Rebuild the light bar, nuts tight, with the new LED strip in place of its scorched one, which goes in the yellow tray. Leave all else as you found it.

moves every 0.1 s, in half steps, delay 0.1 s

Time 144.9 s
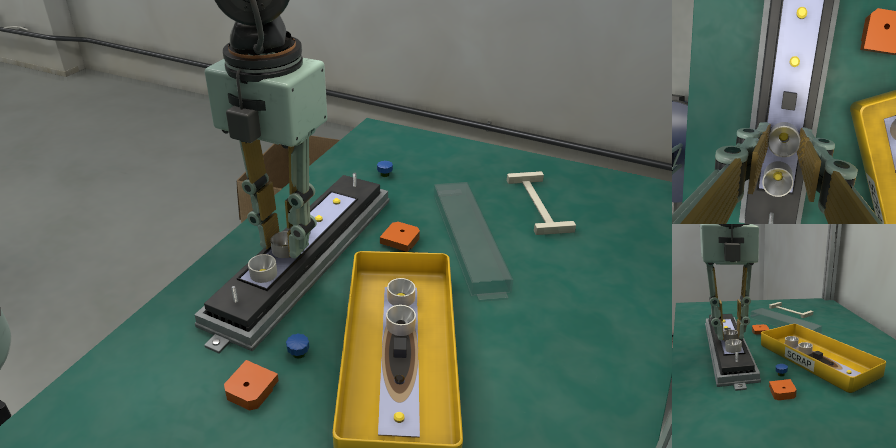C535 R477627426500600500586500449035e447428425

hold
hold
R500502500500500500516
hold
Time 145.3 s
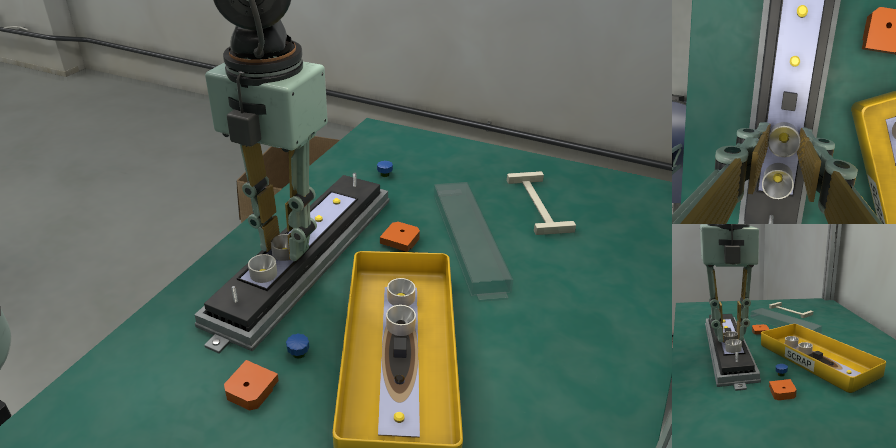C535 R477627426500600500586500449035e447428425

hold
hold
hold
hold
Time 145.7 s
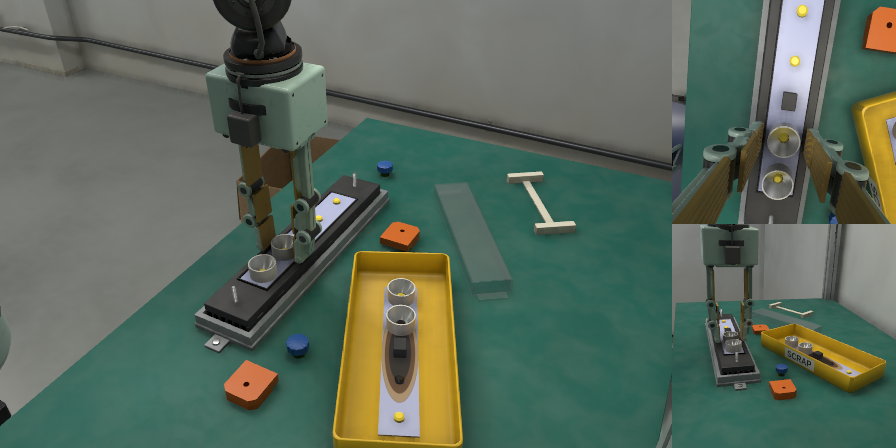C535 R477627426500600500586500449051e447428425

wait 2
R500482500
R505462496
R524452481500494500500
R548456464501488502500
